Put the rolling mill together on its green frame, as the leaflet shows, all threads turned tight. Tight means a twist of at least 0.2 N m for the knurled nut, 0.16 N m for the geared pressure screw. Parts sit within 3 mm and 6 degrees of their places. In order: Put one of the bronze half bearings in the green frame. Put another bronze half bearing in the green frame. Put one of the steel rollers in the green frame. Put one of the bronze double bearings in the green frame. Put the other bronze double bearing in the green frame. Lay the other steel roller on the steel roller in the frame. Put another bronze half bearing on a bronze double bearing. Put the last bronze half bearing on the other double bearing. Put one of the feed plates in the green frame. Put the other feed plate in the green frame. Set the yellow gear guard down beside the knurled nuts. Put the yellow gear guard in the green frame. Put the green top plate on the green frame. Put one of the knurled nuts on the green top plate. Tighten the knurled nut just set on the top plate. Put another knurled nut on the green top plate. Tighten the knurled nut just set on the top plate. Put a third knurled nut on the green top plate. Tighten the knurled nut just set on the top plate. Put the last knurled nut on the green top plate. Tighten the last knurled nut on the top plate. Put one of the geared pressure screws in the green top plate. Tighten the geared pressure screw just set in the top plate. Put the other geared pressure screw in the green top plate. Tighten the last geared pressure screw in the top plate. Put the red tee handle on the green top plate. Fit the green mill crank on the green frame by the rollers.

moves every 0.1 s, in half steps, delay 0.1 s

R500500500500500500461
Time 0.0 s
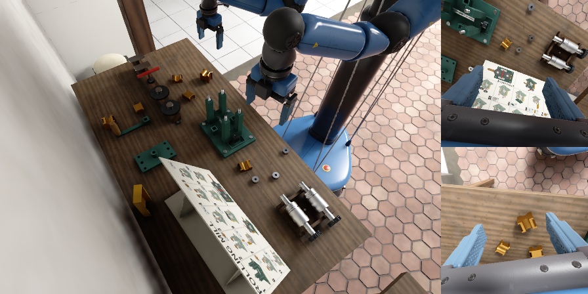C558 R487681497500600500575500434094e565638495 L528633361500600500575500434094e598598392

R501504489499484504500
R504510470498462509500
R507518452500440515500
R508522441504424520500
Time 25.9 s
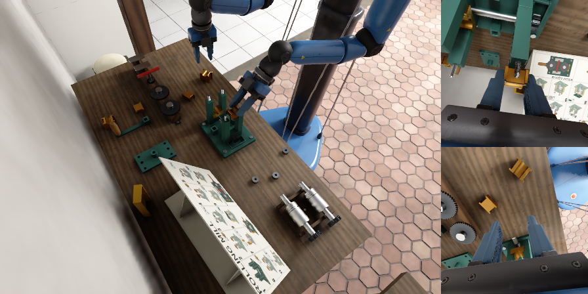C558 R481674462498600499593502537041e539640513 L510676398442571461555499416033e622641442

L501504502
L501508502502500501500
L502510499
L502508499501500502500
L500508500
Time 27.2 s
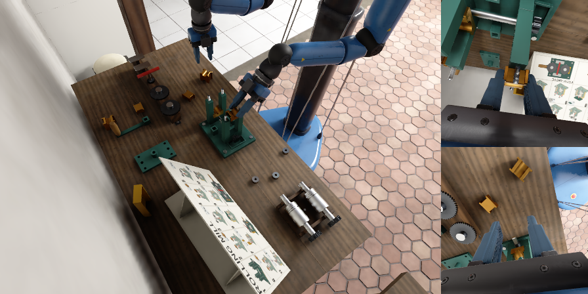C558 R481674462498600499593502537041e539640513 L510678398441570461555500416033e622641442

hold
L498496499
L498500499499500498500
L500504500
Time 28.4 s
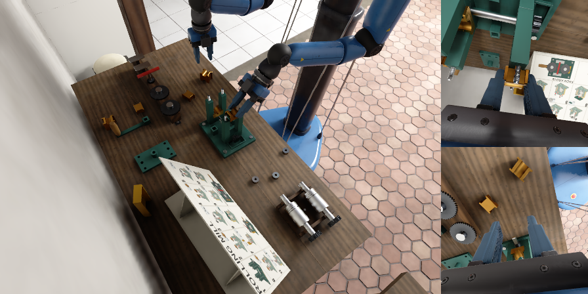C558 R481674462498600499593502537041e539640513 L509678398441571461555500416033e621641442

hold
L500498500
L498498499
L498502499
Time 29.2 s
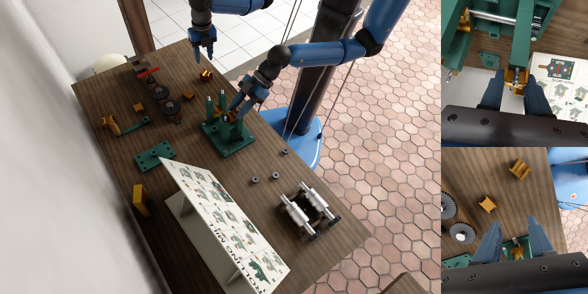C558 R481674462498600499593502537041e539640513 L509680397441571461555500417033e621641442

L502500501500500500500
hold
hold
L502522501
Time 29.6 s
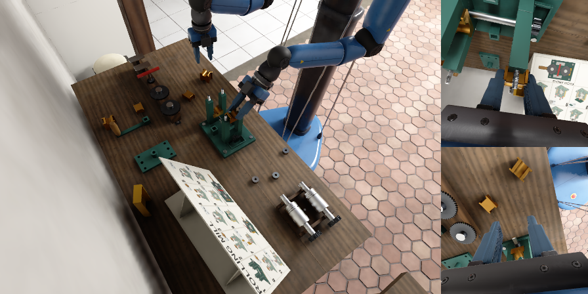C558 R481674462498600499593502537041e539640513 L509680397441571461555500416033e621641442

L502546501
L502558501
L502560501
L502558501
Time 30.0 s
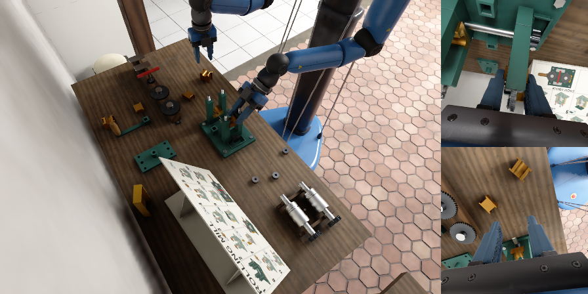C558 R481674462498600499593502537041e539640513 L509689397441571461555500416033e621641442

L502554501
L503540503
L503526503
L502512501
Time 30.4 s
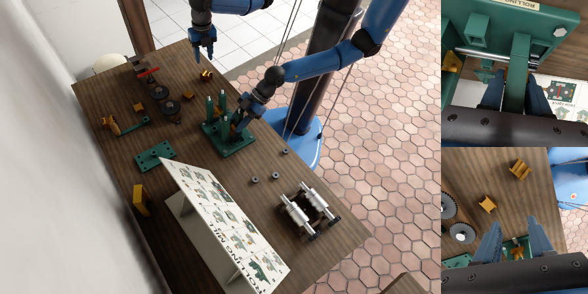C558 R481674462498600499593502537041e539640513 L509700397441570461555500416033e619641441

hold
L502500501
hold
L502500501500500500510
L502500501500500500508
hold
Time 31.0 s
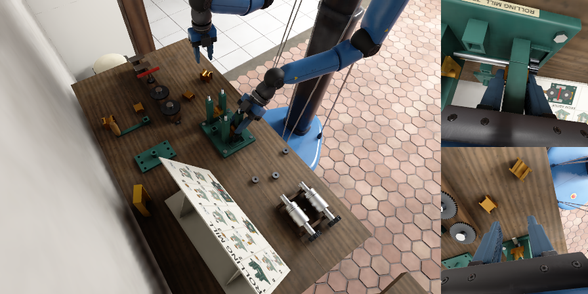C558 R481674462498600499593502537041e539640513 L509702397440570461555500416033e619641441

hold
L503496503
L516480512
L531460520
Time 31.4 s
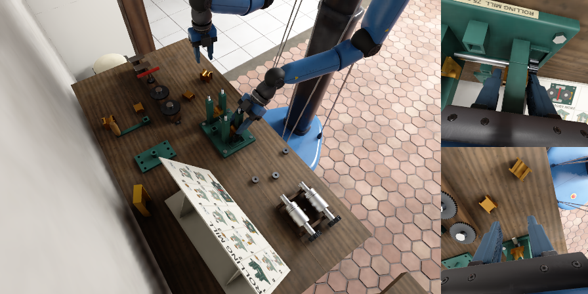C558 R482674462498600499593502537041e539640513 L510702398440570461555500416041e620641441

L538442522
L535430521
L526416509499502496500
L521410492498508492525
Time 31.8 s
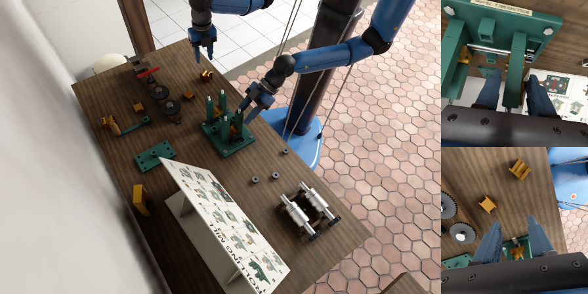C558 R482674462498600499593502537041e539640513 L517690403440570461555500416041e630640444

L543444469493518481500
L571484448489530468500
L585510440487538462500
L589520439487540462500
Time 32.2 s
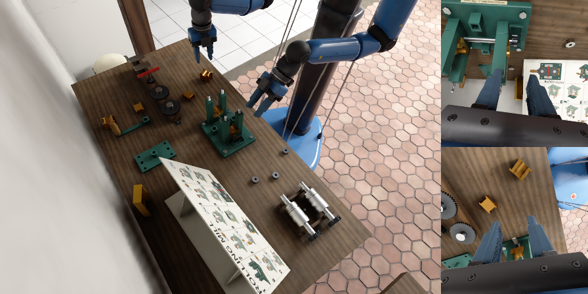C558 R481674462498600499593502537041e539640513 L527678397446577466542489410046e633640447

L588524435489542463500
L584524432492544465500
L579524427494544466500
L573524423495544468500
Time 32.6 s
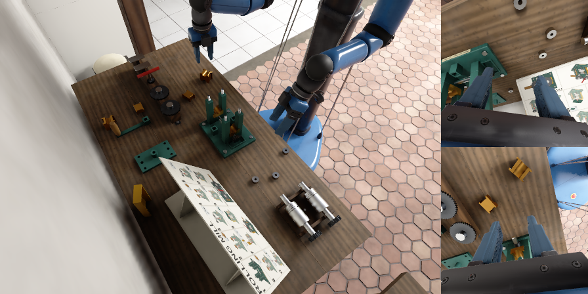C558 R482674462498600499593502537041e539640513 L547683383459588475506475403066e630640450

L567524416495544468500
L562524411497546468500
L556524407499546469500
L551522402500544473500
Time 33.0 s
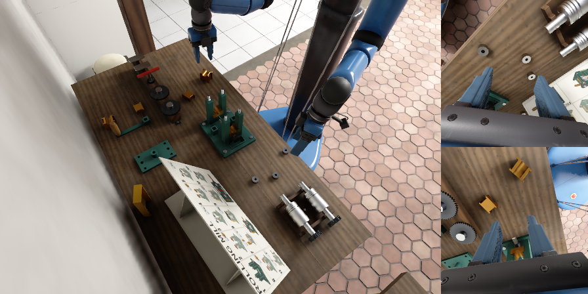C558 R481674462498600499593502537041e539640513 L561688366473595484467476409066e620641442

L545520402503544474500
L541518403504544476500
L539518403506542477500
L539516410507540479500
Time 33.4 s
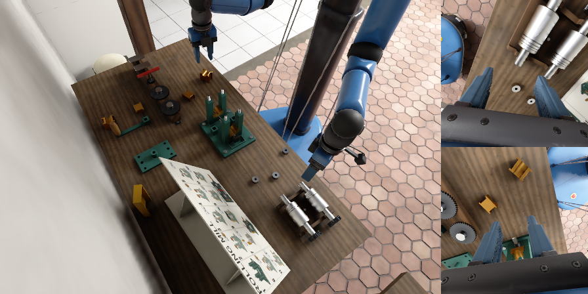C558 R481674462498600499593502537041e539640513 L572693345488599494434487426066e611638422

L531512427506532484500
L523508450503522489500
L511502474500512494500
hold
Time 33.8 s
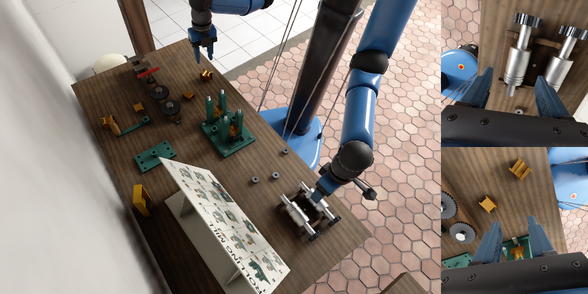C558 R481674462498600499593502537041e539640513 L578696329499600500417499444066e606632404

hold
L501498502500500500500
L500500500
hold
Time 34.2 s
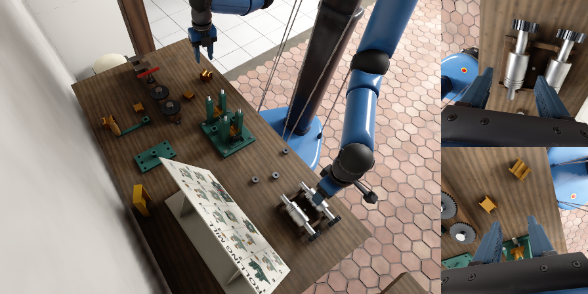C558 R481674462498600499593502537041e539640513 L579696328500600500416500445066e606631403

L499504498
L498526499
L493550498498498501500
L493554498
